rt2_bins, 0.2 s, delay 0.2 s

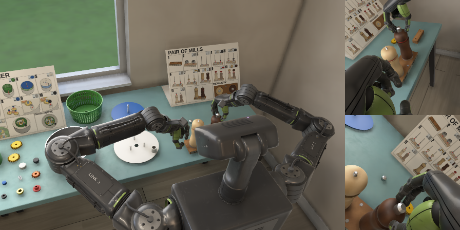R 513 -252 178, 2 0 -100, 99 17 2, 33, tips 16 23 124, 24 71 125, 6 69 126, -10 40 66, -22 39 59. L 369 -25 218, -28 -28 -92, -71 70 0, 13, tips 18 -27 107, 17 -67 108, 6 -44 74, -10 -40 66, -22 -39 59. Base. Camera -336 341 1079, 68 -29 -67, -34 -94 6

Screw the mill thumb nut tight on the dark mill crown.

0 129 128 138 128 128 128 148 127 128 128 128 128 128 128 119 126 128 128 128 128 128 128 128 128 128 128 128 128 221 128 128 128 128 128 128 128 128 128 128 128 128 128 128 128 128 128 128
